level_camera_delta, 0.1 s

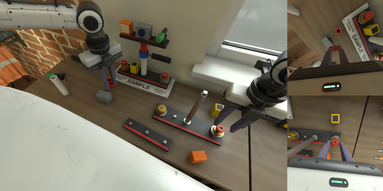R 278 420 181, 0 100 0, 88 0 -47, 42. L -139 413 363, 0 100 0, 74 0 67, 25. Base. Head 28 54. Camera 514, 0 81 59, 100 0 0

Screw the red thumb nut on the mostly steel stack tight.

R500500500500500500500 L558500472500496499475 B500500500
